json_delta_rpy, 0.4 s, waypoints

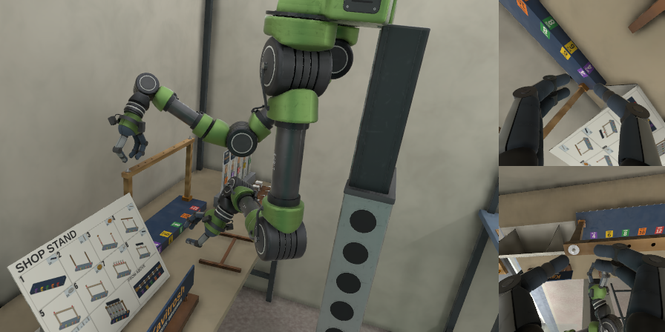R 605 74 347, 2 5 -100, 3 -100 -4, 32, tips 0 -26 129, 12 24 131, -12 24 131. L 407 20 116, 78 -9 -62, -39 71 -58, 34, tips 0 26 146, 12 -25 147, -12 -25 147. Base. Camera -105 1002 794, 30 -89 -36, -93 -35 10

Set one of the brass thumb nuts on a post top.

{"right": {"position": {"x": 57.0, "y": -157.8, "z": 29.5}, "rotation": {"roll": -9.7, "pitch": -18.4, "yaw": -4.5}, "grip": 0.28, "thumb": {"thumb_x": 0.0, "thumb_y": -1.3, "thumb_z": -0.2}, "index": {"index_x": 0.0, "index_y": 1.7, "index_z": -0.1}, "middle": {"middle_x": 0.0, "middle_y": 1.6, "middle_z": -0.1}}, "left": {"position": {"x": 0.0, "y": -0.3, "z": 0.0}, "rotation": {"roll": 0.1, "pitch": 0.0, "yaw": 0.0}, "thumb": {"thumb_x": 0.0, "thumb_y": 0.2, "thumb_z": 0.1}, "index": {"index_x": 0.0, "index_y": -0.5, "index_z": -0.1}, "middle": {"middle_x": 0.0, "middle_y": 0.0, "middle_z": -0.1}}, "base": {"forward": 0.0, "left": 0.1, "turn_left": 0.0}}
